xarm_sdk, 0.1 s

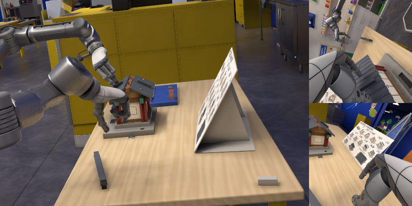R 585 -9 148, 1 25 -97, 86 50 13, 28, tips 14 20 134, 16 82 135, 7 47 81, -11 44 71. L 555 470 162, 53 -10 -84, 7 100 -7, 26, tips 14 -21 134, 16 -80 135, 7 -46 75, -11 -45 68. Base. Camera 702 -1209 536, 0 96 -27, 99 -3 -11
right.set_servo_cartesian([584.8, -9.3, 148.0, 172.2, -12.2, 121.8])
right.set_gripper_position(233)
right.move_thumb(13.6, 19.9, 133.7)
right.move_index(16.4, 81.7, 135.5)
right.move_middle(6.9, 47.3, 80.6)
right.move_ring(-10.7, 43.6, 71.3)
left.set_servo_cartesian([555.0, 470.1, 162.3, -175.5, 32.4, 178.2])
left.set_gripper_position(212)
left.move_thumb(13.7, -20.7, 133.8)
left.move_index(15.9, -79.6, 135.0)
left.move_middle(7.1, -45.9, 75.1)
left.move_ring(-10.7, -44.9, 68.1)
base.move(0.0, 0.0, 0.0)

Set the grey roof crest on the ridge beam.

right.set_servo_cartesian([578.5, 5.3, 114.5, 175.3, -13.7, 112.5])
right.move_thumb(13.1, 19.7, 133.5)
right.move_index(16.1, 82.1, 135.2)
right.move_middle(6.9, 47.3, 80.7)
right.move_ring(-10.8, 43.8, 71.3)
left.set_servo_cartesian([546.9, 485.2, 184.4, -173.6, 29.8, 181.1])
left.set_gripper_position(235)
left.move_thumb(13.2, -19.6, 133.9)
left.move_index(16.0, -82.0, 134.9)
left.move_middle(7.1, -46.7, 80.4)
left.move_ring(-10.8, -43.5, 70.8)
